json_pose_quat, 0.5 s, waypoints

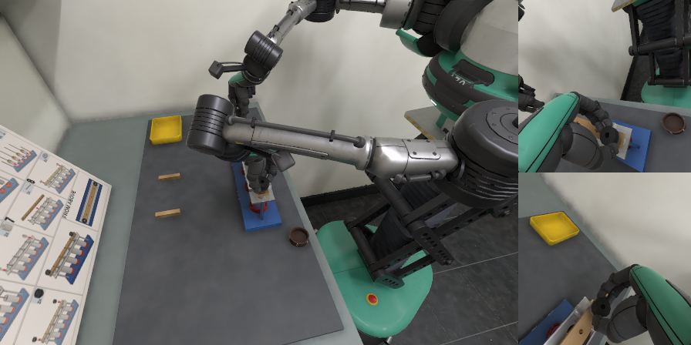R 536 -227 160, 0 0 -100, 26 -97 0, 22, tips 15 29 124, 23 67 125, 6 66 125, -10 42 56, -22 42 51. L 538 51 162, 0 0 -100, 71 71 0, 23, tips 16 -27 125, 23 -65 125, 7 -65 124, -10 -42 56, -22 -41 51. Base. Camera 619 401 551, -15 -69 -71, -98 21 0
{"right": {"position": [0.536, -0.227, 0.160], "rotation": [0.001, -0.991, -0.132, -0.001], "gripper": 0.022, "thumb": [0.015, 0.029, 0.124], "index": [0.023, 0.067, 0.125], "middle": [0.006, 0.066, 0.125], "ring": [-0.010, 0.042, 0.056], "little": [-0.022, 0.042, 0.051]}, "left": {"position": [0.538, 0.051, 0.162], "rotation": [0.002, 0.382, 0.924, -0.002], "gripper": 0.023, "thumb": [0.016, -0.027, 0.125], "index": [0.023, -0.065, 0.125], "middle": [0.007, -0.065, 0.124], "ring": [-0.010, -0.042, 0.056], "little": [-0.022, -0.041, 0.051]}, "base": [0.000, 0.000, 0.000]}

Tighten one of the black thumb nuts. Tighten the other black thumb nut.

{"right": {"position": [0.535, -0.226, 0.161], "rotation": [0.000, -0.990, -0.142, 0.000], "thumb": [0.015, 0.028, 0.124], "index": [0.023, 0.068, 0.125], "middle": [0.006, 0.067, 0.125]}, "left": {"position": [0.537, 0.050, 0.163], "rotation": [-0.003, 0.374, 0.928, 0.001], "gripper": 0.022, "thumb": [0.016, -0.026, 0.125], "index": [0.024, -0.066, 0.125], "middle": [0.007, -0.066, 0.125], "ring": [-0.011, -0.042, 0.057], "little": [-0.021, -0.041, 0.052]}}
